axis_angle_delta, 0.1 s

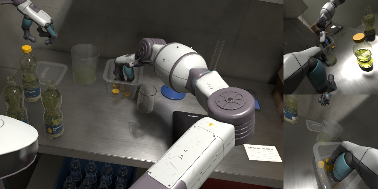R 905 -195 46, 1 1 -100, 71 71 1, 23, tips 21 32 153, 30 73 154, 5 78 155. L 924 156 169, 4 0 -100, 0 100 0, 19, tips 24 -31 133, 25 -86 135, 9 -55 92. Camera -135 -264 817, 79 -1 -62, 8 -99 13

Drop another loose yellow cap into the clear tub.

right rotation: 0.10 0.99 0.08 0.1; gripper: 2.5; thumb: 0.0 -0.1 0.0; index: 0.0 0.0 0.0; middle: 0.1 0.0 0.0
left position: 0.0 0.0 0.0; gripper: 2.0; thumb: 0.0 0.0 0.0; index: 0.0 0.0 0.0; middle: 0.0 0.0 0.0
